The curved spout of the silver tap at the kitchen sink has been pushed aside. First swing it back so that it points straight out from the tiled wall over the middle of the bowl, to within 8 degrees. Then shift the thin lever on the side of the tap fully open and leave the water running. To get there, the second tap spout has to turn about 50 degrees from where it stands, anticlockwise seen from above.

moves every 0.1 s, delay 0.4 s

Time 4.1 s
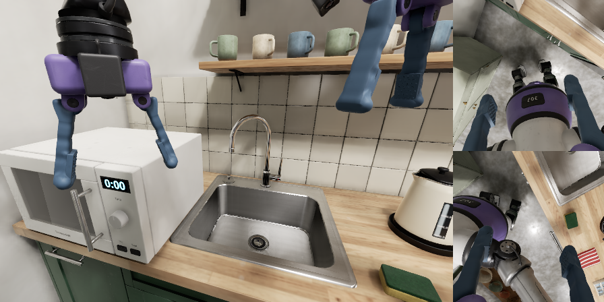C519 R546504305500600500587500549100e612487281 L470525305500600500587500549100e420484244

hold
R500502500 L500502500
R500508500e500508500 L500508500e500508500
R500515500e500516500 L500515500e500516500
R500521500e500521500 L500521500e500520500
R500526500e502523501 L500526500e498522501
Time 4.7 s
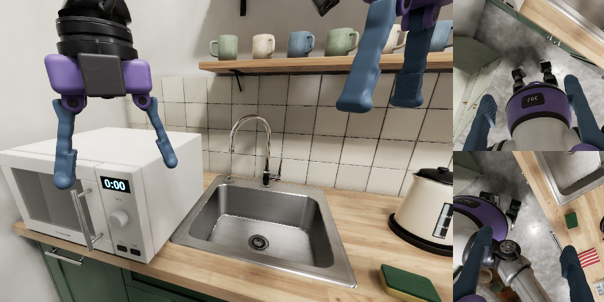C519 R546505305500600500587500549100e612487281 L470525305500600500587500549100e420484244

R500525500e502522501 L500525500e498522501
R500520500e500520500 L500521500e500520500
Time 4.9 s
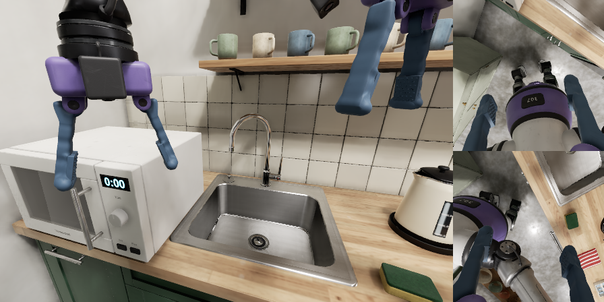C519 R546505305500600500587500549100e612487281 L470526305500600500587500549100e420483244

R500518500e499519500 L500518500e501519499
R500519500e500520500 L500519500e500520500
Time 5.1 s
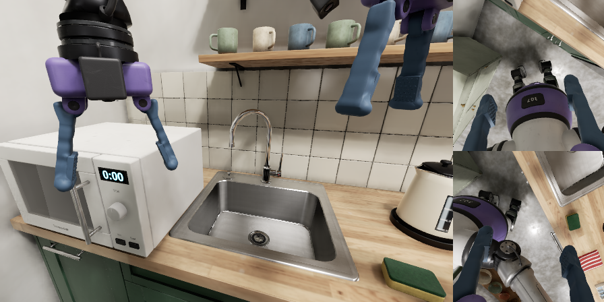C519 R546505305500600500587500549100e613488281 L470526305500600500587500549100e420484244

R500520500e500520500 L500519500e500520500
R500521500e500520500 L500520500e500520500
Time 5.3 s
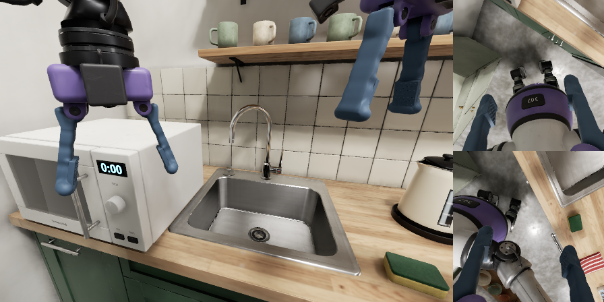C519 R546506305500600500587500549100e613487281 L470527305500600500587500549100e419483245

R500519500e500519500 L500519500e500520500
R500514500e498517499 L500515500e502519500
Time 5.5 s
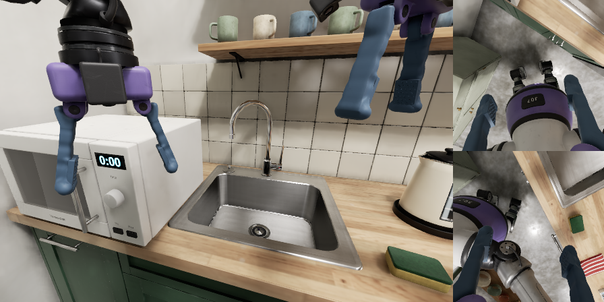C519 R546506305500600500587500549100e613487281 L470527305500600500587500549100e419483244

R500508500e497512499 L500508500e503513499
hold
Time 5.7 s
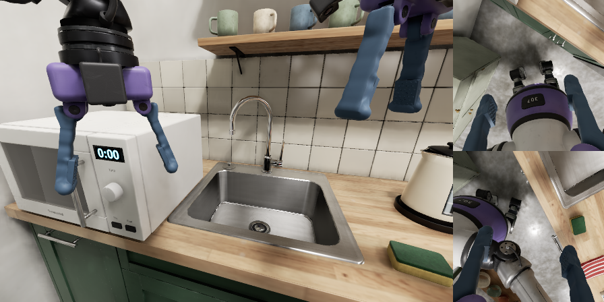C519 R546506305500600500587500549100e613488281 L470527305500600500587500549100e419484244

R500500500
hold
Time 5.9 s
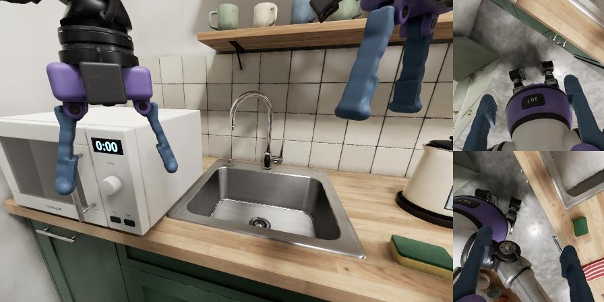C519 R546506305500600500587500549100e613488281 L470527305500600500587500549100e419484244

hold
R500501501
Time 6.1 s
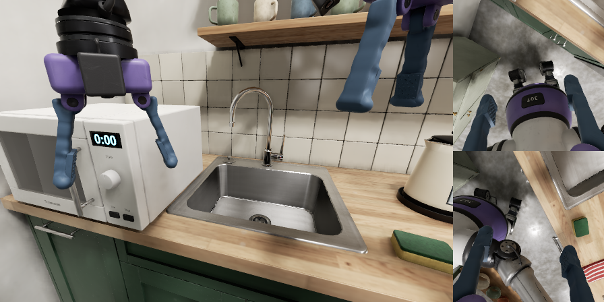C519 R546504305500600500587500549100e612487281 L470525305500600500587500549100e420484244

R498501507502500501500
R495503516504500502500
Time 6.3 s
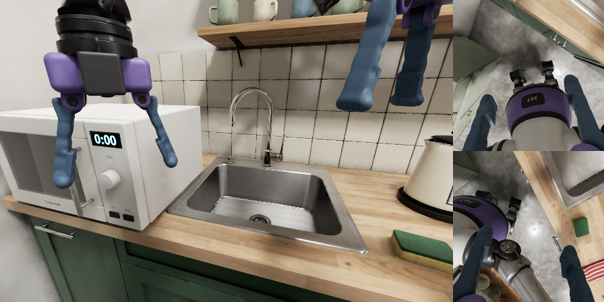C519 R546504305500600500587500549100e612487281 L470525305500600500587500549100e420484244

R491505527507501503500
R488506537509501504500
R486507546511501506500
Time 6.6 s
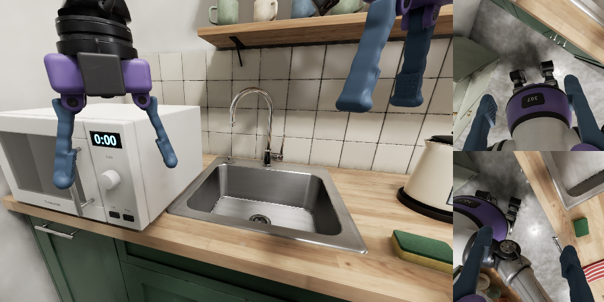C519 R546504306500600500587500549100e612487281 L470525305500600500587500549100e420484244

R485509553513501507500
R484509556515501507500
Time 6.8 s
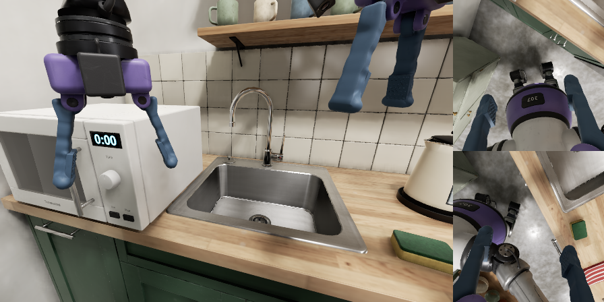C519 R545505309498600503587500549100e612488282 L470525305500600500587500549100e420484244

R484508557515501507500
R484508557515501507500
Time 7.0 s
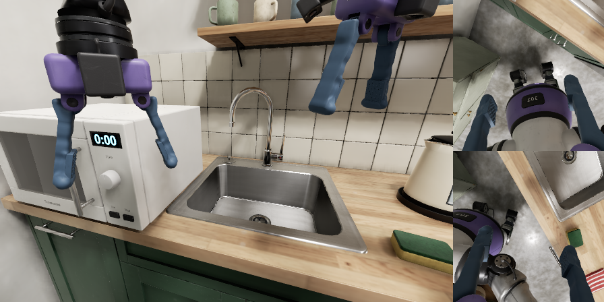C519 R542506317495599510588499548100e611488285 L470525305500600500587500549100e420484244

R485509557515501507492
R486508557515501508500
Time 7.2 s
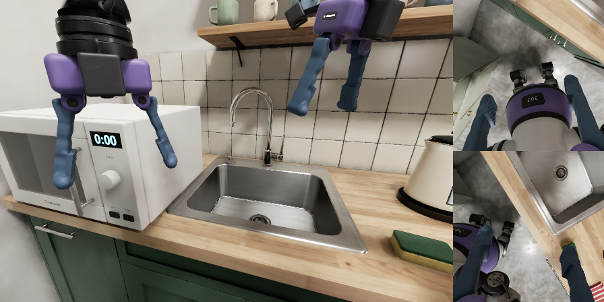C519 R539508329490598519588500547100e610488289 L470525305500600500587500549100e420484244

R486508558515501508487
R486508558515501507500
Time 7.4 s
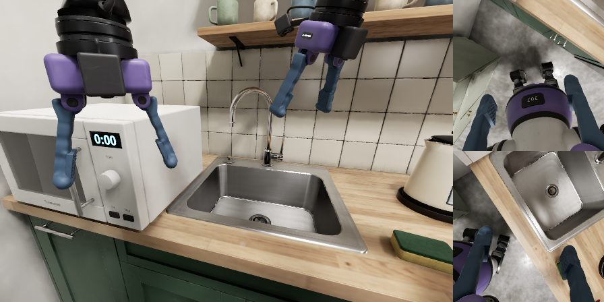C519 R536509338487595527588499547100e609489292 L470525305500600500587500549100e420484244

R486508557516501507493
R487507557516501507500
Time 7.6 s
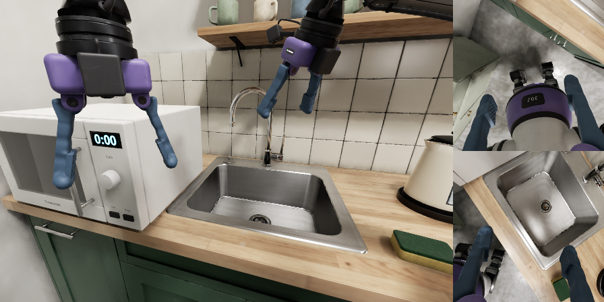C519 R531512354481590539589499546098e608490296 L470525305500600500587500549100e420484244

R488507557515501508494
R487508557515501508500
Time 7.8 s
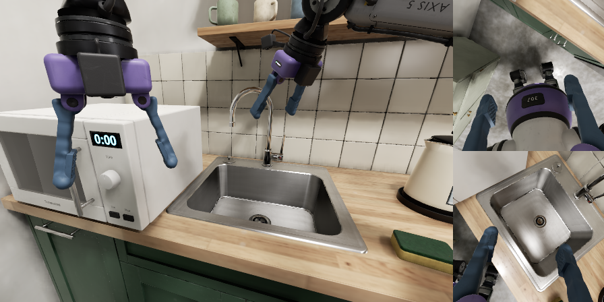C519 R529513363477586546589499545088e606491300 L470525305500600500587500549100e420484244

R487508557515501507500
R487508557515501507500
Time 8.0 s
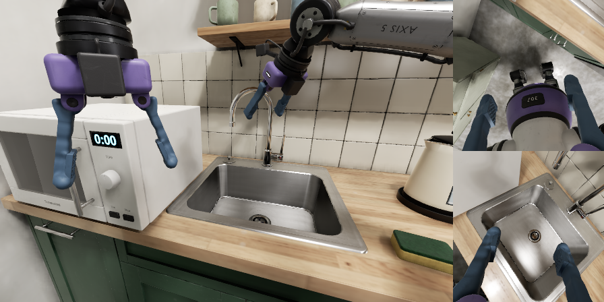C519 R525515379473577558590498544078e604492303 L470525305500600500587500549100e420484244

R488508555515501508500
R489508548513501507500
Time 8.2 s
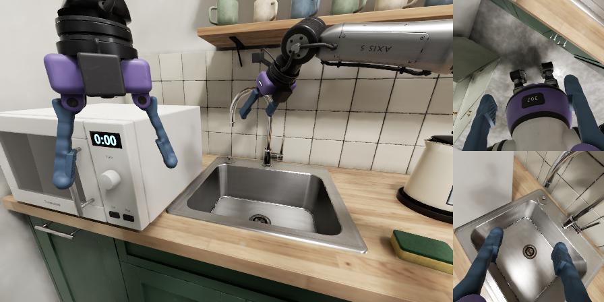C519 R522517392469569566590499543072e601493308 L470525305500600500587500549100e420484244

R490508540511501505497e483510519
R492506529509501504500e489514517 L500500500
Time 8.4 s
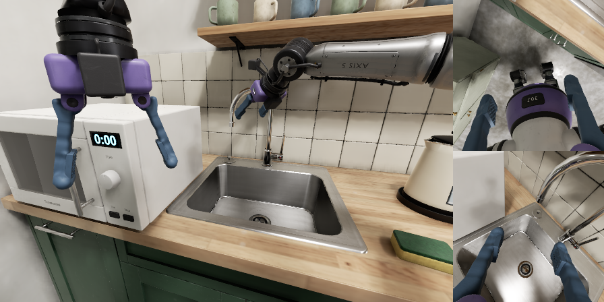C519 R519519405466560573591499543072e598494312 L470525305500600500587500549100e420484244

R495504519506501503500e493511512
R497501509503500502500e496505505
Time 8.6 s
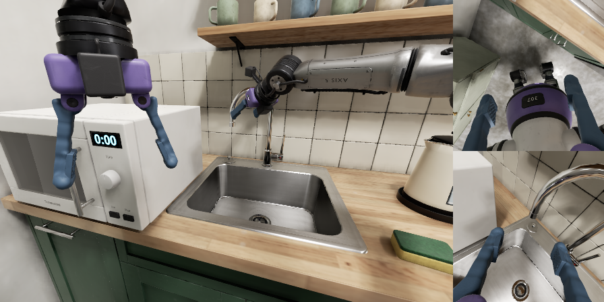C519 R516521417464549579591499542072e593496317 L470525305500600500587500549100e420484244

hold
R500500500
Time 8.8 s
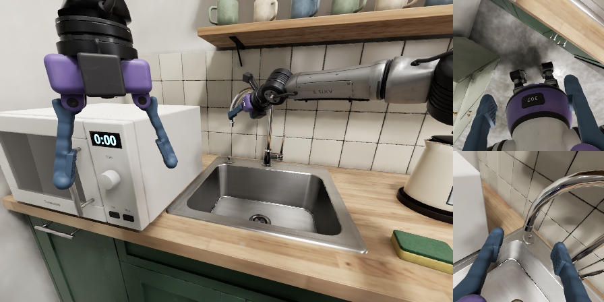C519 R514523426463542583591499541072e588498321 L470525305500600500587500549100e420484244

hold
hold
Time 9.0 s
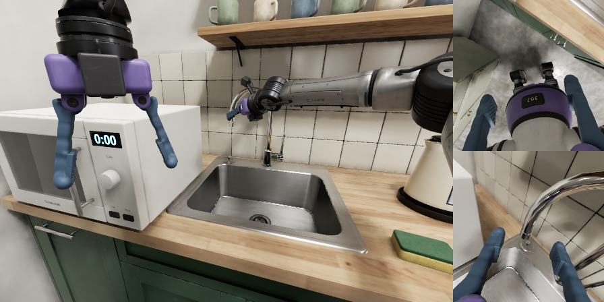C519 R513524430463537585591500540069e587501324 L470525305500600500587500549100e420484244

hold
R498501505
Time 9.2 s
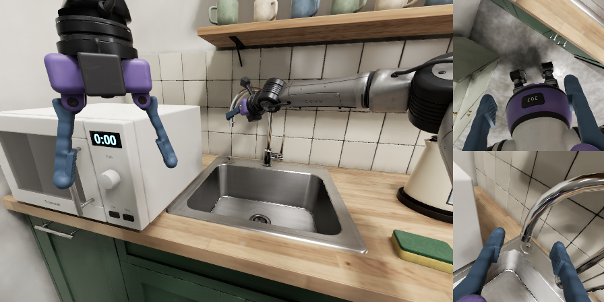C519 R512524431462536585591500541069e586501324 L470525305500600500587500549100e420484244

R495503512
R491505518
R490506522501500500485
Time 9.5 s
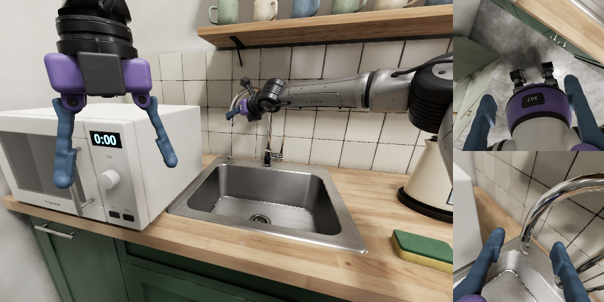C519 R512524431462536585591500541069e586501324 L470525305500600500587500549100e420484244

R491507521
R492507519500500500476
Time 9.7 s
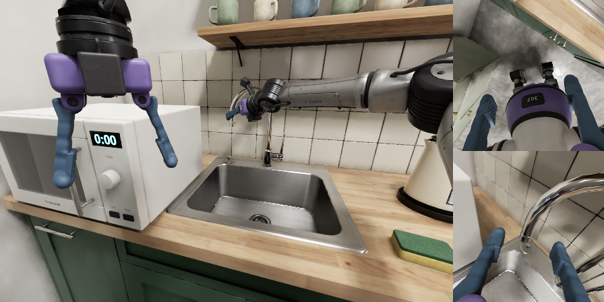C519 R512524432462536585591500541069e585501325 L470525305500600500587500549100e420484244

R493506515
R495505511
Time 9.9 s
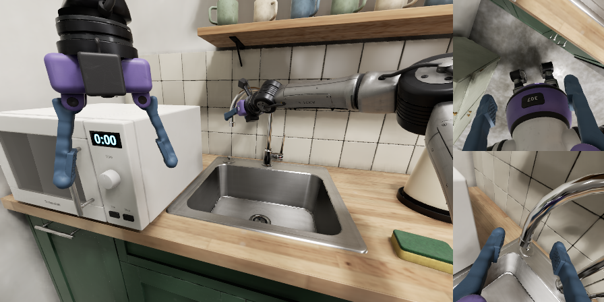C519 R510525436462536585591500541069e582502327 L470525305500600500587500549100e420484244

R497502506
hold
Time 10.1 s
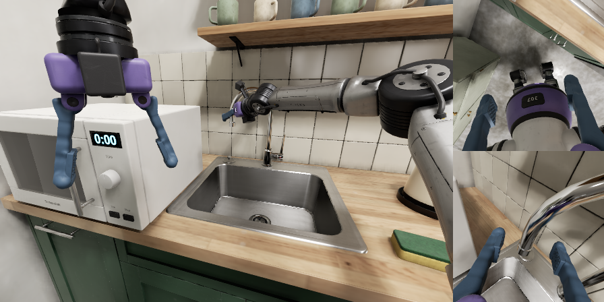C519 R508527441462536585591500541068e577504330 L470525305500600500587500549100e420484244

hold
R501499500500500500460
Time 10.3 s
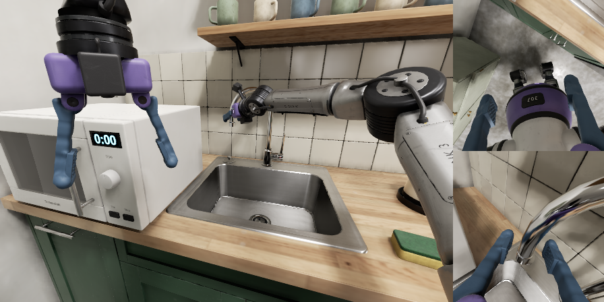C519 R506528444462536585591500541045e574507332 L470525305500600500587500549100e420484244

R501500500500500500460
R500500500500500500460
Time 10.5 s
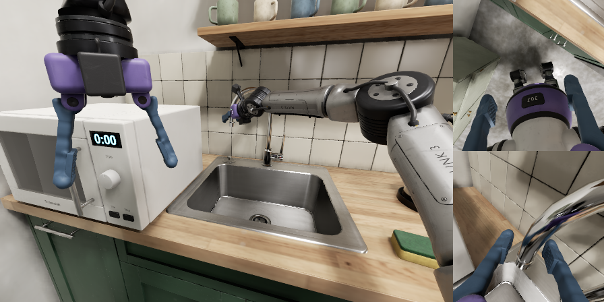C519 R505529446462536585591500541045e572508333 L470525305500600500587500549100e420484244

R500500500500500500460
R500500500500500500476
